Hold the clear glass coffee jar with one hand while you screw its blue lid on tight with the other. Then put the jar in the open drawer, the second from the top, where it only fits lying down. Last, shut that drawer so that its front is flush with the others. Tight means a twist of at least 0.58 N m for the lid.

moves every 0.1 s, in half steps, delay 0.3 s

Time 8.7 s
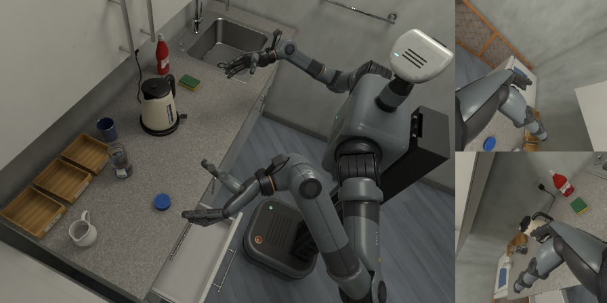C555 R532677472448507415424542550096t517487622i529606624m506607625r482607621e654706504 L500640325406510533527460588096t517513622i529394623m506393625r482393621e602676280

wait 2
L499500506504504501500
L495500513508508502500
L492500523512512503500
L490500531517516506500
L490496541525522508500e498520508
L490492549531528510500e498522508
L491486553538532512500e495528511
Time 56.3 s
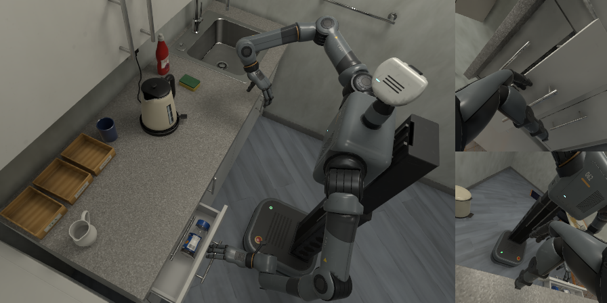C555 R561719483500600500580500440093t517492623i529602625m506602625r482602621e618655519 L527819335449585512583552480096t517512622i529397624m506393625r482393621e602717291

L433498531i501493497
L446498526i501493497
L458498519
L468498515t500501500
L474498512i500496498
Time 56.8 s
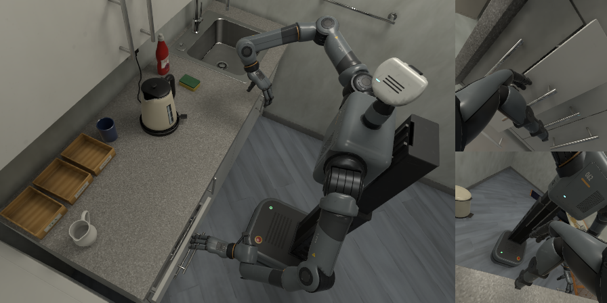C555 R561719483500600500580500440093t517492623i529602625m506602625r482602621e619655519 L508819344449585512583552480096t517512622i529393623m506393625r482393621e594723297

L476498513
L482500508i500497499
L489502503i500499500
Li500503502
R500500500 L498500501i500503501
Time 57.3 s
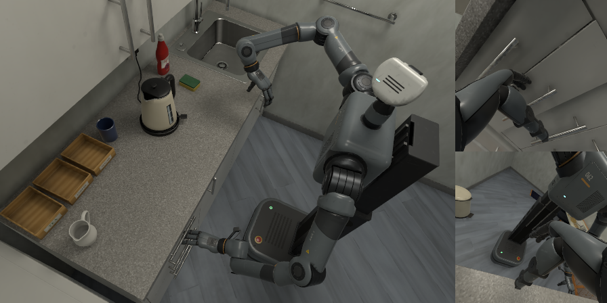C555 R561719483500600500580500440093t517492623i529602625m506602625r482602621e619655519 L499819348449585512583552481096t516513622i529390621m506393625r482393621e589725301

Li500503501
hold
hold
hold
hold
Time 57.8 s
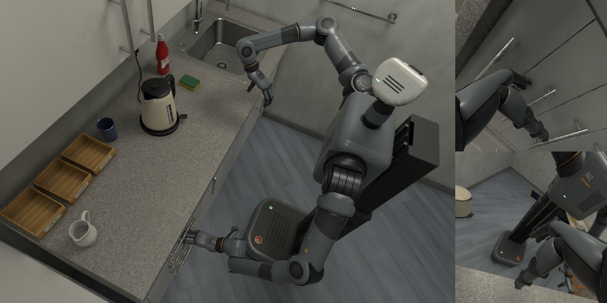C555 R561719483500600500580500440093t517492623i529602625m506602625r482602621e618655519 L498819349449585512583552481096t516513622i529395624m506393625r482393621e588726301

hold
hold
L498500501
L493500502
L493500502
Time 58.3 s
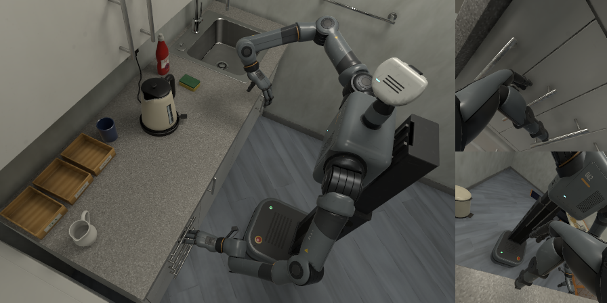C555 R561719483500600500580500440093t517492623i529602625m506602625r482602621e619655519 L498819349449585512583552480096t516513622i529397625m506393625r482393621e588726301

hold
Li500495498
hold
Li501494498
L500500500i501493497
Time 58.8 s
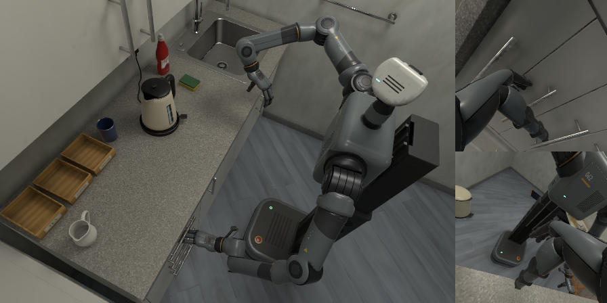C555 R561719483500600500580500440093t517492623i529602625m506602625r482602621e618655518 L497819349449585512583552480096t516513622i529398625m506393625r482393621e588726302

L509500498i501492497
L518500492e518500492
L538496481i500496499
L556490475i500501500
L565478469i500503501
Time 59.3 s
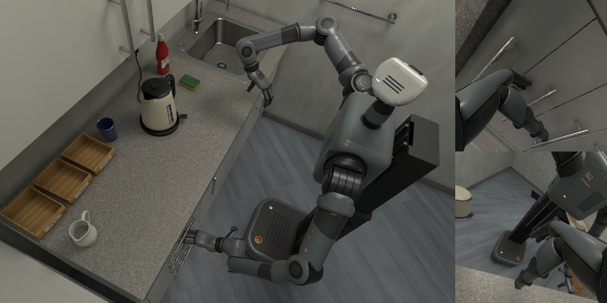C555 R561719483500600500580500440093t517492623i529602625m506602625r482602621e618655519 L498819349449585512583552480096t516513622i529395624m506393625r482393621e588726301

L570470468
L565466469
L556468475
L540474481
L524484487
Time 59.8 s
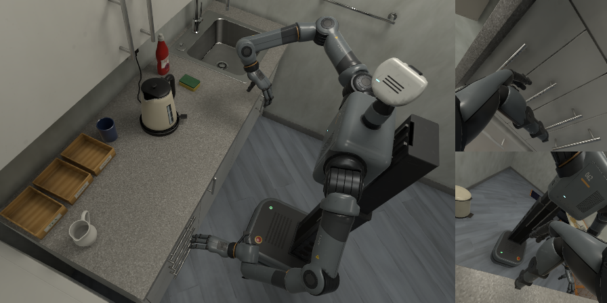C555 R561719483500600500580500440093t517492623i529602625m506602625r482602621e619655518 L512814342449585512583552480096t516513622i529393623m506393625r482393621e598719293

L510494494
hold
hold
hold
hold
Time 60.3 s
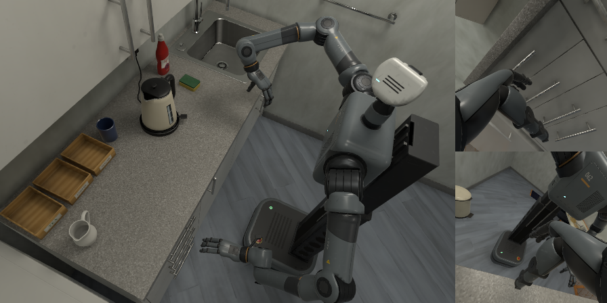C555 R561719483500600500580500440093t517492623i529602625m506602625r482602621e619655518 L522809338449585512583552480096t516513622i529394623m506393625r482393621e603712287

L500500502
hold
hold
hold
hold
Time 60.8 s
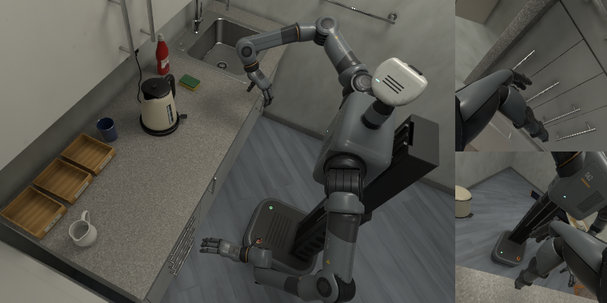C555 R561719483500600500580500440093t517492623i529602625m506602625r482602621e619655519 L522809338449585512583552480096t516513622i529394623m506393625r482393621e603712288

hold
hold
hold
hold
hold
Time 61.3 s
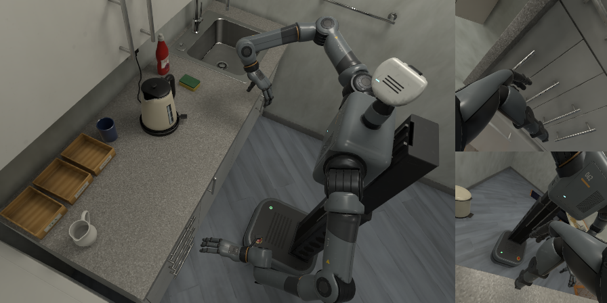C555 R561719483500600500580500440093t517492623i529602625m506602625r482602621e619655519 L522809338449585512583552480096t516513622i529394623m506393625r482393621e603712288

done
